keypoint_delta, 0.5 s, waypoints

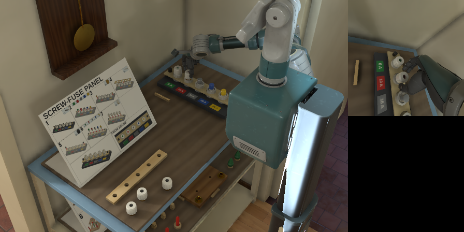R 63 1202 1612, 1 100 0, -27 0 96, 41, tips 15 19 125, 24 75 126, 6 75 125, -10 41 63, -21 38 58. Base. Camera 1309, 0 67 74, 100 0 0

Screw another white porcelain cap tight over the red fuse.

R501501501537500529461501469t499500500i500500500m500500500r500500503l500501502
